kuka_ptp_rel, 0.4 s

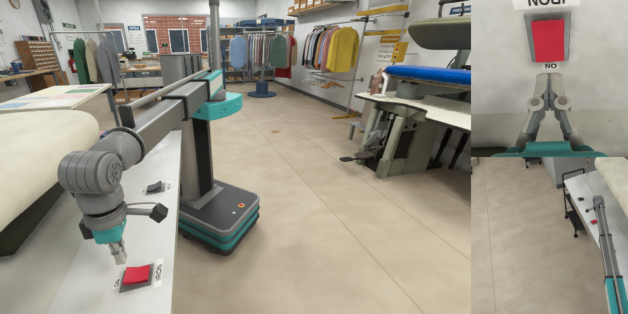R joints 63 290 277 0 -90 -107, 531 -930 937, 0 0 -100, 70 -71 0, 0. Torso joints 632. Camera 901 -1070 1314, -49 75 -44, 84 54 -2

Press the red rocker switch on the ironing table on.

SET_torso({t1 -40.0})
